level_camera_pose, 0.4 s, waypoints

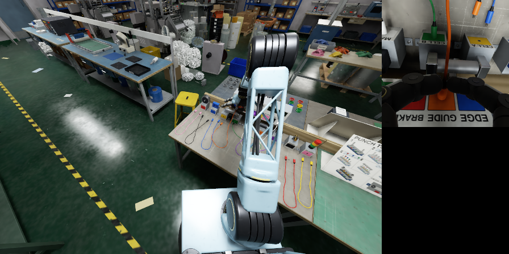R 386 716 811, 10 96 27, -85 -6 53, 4, tips 0 -16 158, 30 116 164, 0 12 159, -30 116 164. Base. Camera 901, 0 76 65, 100 0 0
R597679453510596527415494553004t500500500i500500500m500500500r500500500 B500500500

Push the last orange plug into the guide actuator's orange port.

R595677451510596527415495552014t500496500i500508493m500507501r500508493
